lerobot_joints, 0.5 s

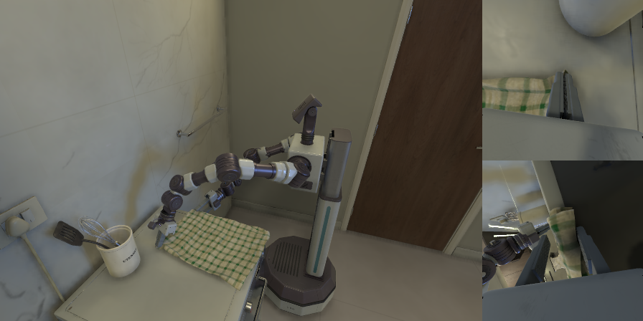R joints 70 -11 -101 69 5 -18 -13, 551 373 854, 41 88 -23, -10 -21 -97, 49. L joints -61 142 10 59 -43 20 2, 604 635 866, 19 43 -88, 91 -41 0, 2. Torso joints 600. Camera 15 1168 1683, 30 -83 -48, -94 -33 -1
{"right_j1.pos": 70.3, "right_j2.pos": -10.8, "right_j3.pos": -101.2, "right_j4.pos": 69.1, "right_j5.pos": 5.0, "right_j6.pos": -17.8, "right_j7.pos": -12.6, "right_grip.pos": 47, "left_j1.pos": -61.4, "left_j2.pos": 142.3, "left_j3.pos": 10.2, "left_j4.pos": 59.0, "left_j5.pos": -42.7, "left_j6.pos": 19.6, "left_j7.pos": 2.5, "left_grip.pos": 2, "t1.pos": 600.1}

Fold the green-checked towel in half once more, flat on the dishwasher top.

{"right_j1.pos": 71.9, "right_j2.pos": -9.5, "right_j3.pos": -99.8, "right_j4.pos": 72.4, "right_j5.pos": 3.1, "right_j6.pos": -19.5, "right_j7.pos": -11.7, "right_grip.pos": 0, "left_j1.pos": -59.8, "left_j2.pos": 142.8, "left_j3.pos": 9.5, "left_j4.pos": 58.8, "left_j5.pos": -43.6, "left_j6.pos": 21.0, "left_j7.pos": 1.6, "left_grip.pos": 0, "t1.pos": 600.1}
